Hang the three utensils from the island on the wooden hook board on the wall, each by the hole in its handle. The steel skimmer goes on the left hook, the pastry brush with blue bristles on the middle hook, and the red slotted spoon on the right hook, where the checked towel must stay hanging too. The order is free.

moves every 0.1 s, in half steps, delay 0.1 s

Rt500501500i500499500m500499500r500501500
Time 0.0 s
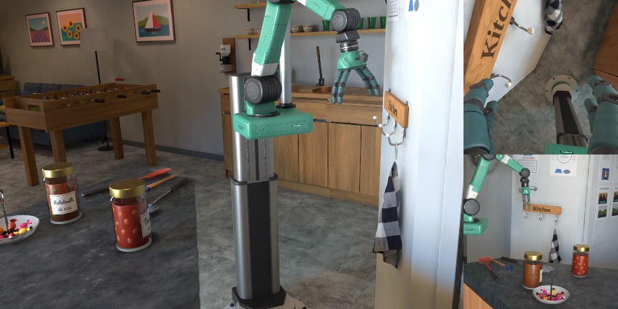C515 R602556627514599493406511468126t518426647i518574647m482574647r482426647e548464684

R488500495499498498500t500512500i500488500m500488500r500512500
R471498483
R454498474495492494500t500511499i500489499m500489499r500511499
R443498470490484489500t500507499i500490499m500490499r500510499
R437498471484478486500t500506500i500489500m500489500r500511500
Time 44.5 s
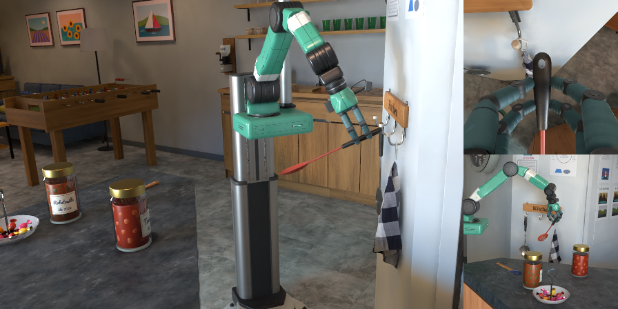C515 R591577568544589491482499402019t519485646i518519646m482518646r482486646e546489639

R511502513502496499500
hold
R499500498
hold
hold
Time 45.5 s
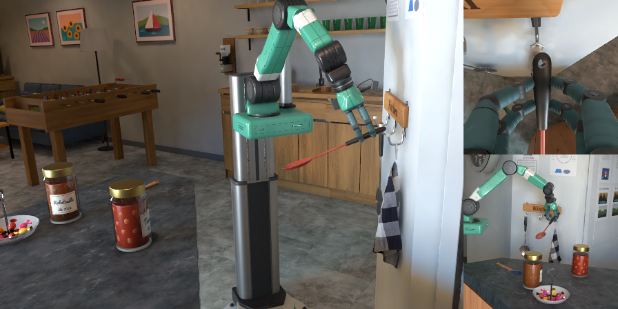C515 R595576573540591493485499401019t519485646i518519646m482518646r482486646e549487642

R521504503
R518508500
R513512498
R506512499
R504514500
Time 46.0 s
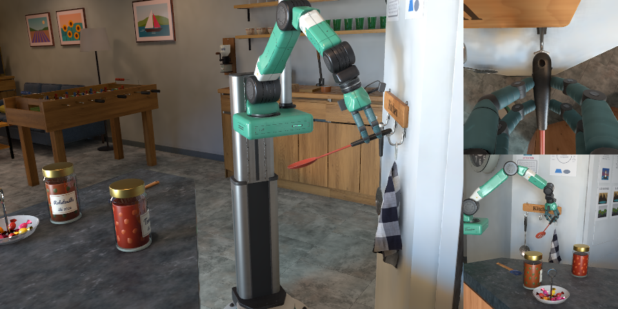C515 R600579574538592493485499401018t519485646i518519646m482517646r482486646e552488642

R504516500
R504518500
R504516498
R504516498
hold
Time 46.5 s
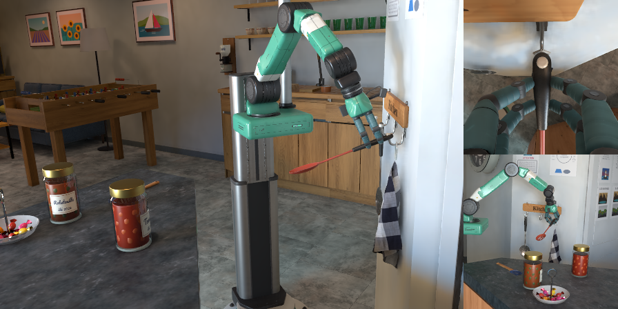C515 R601583573538592493485499401018t519485646i518519646m482517646r482486646e553490641

hold
R501500502
hold
R500500500
R502504499
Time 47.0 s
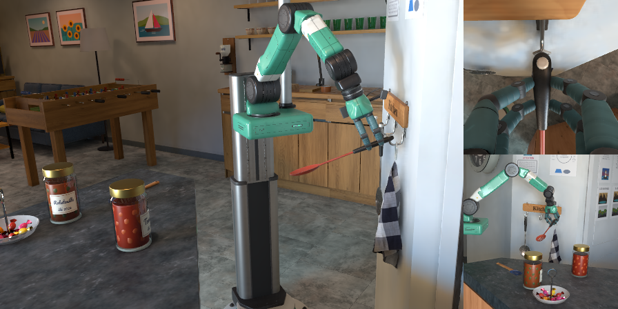C515 R601584574538592493485499401018t519485646i518519646m482517646r482486646e554490640

R504514498
R506520499500500496500
R506520499499500489500
R506518499496500479500
R504516500496500473500
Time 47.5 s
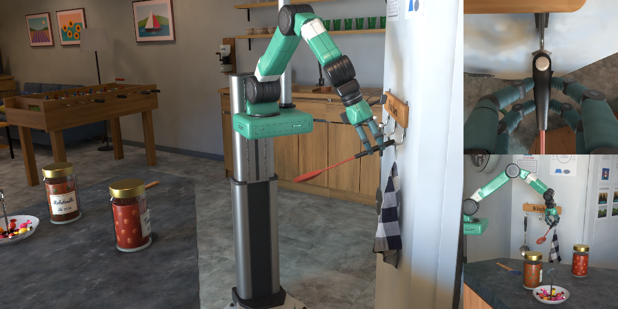C515 R602587573543590493485500401018t519485646i518519646m482517646r482486646e554492639

R506518499496500469500
R508518498495500467500
R508518498495500467500
R509518500494500465500
R511518499494500465500t500525488i499461478m499462478r499534481
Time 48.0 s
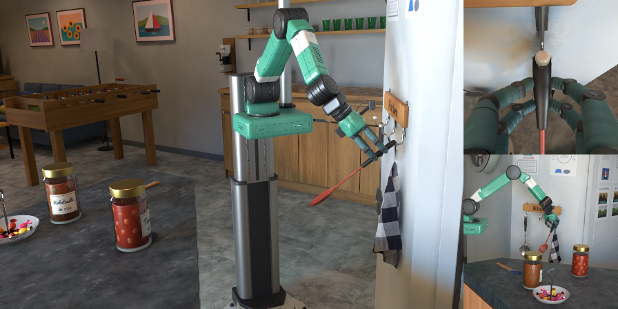C515 R605592573570571489485500401018t519485646i518519646m482517646r482486646e548496634

R513518498494500465500
R512518496492500466500
R514516497493500468500i499461477m499462478r499534480
R516516496495500467500
R516516496494500465500
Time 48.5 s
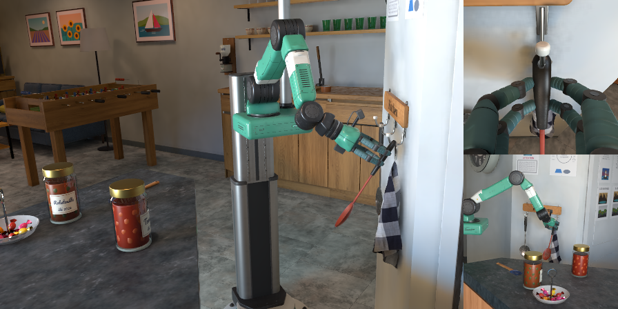C515 R608595572588545485484499401018t519485646i518519646m482517646r482486646e545506626

R519514497494500465500
R519514497495500467500
R517512498496498469500
R517510498495498471500
R515508499497500477500
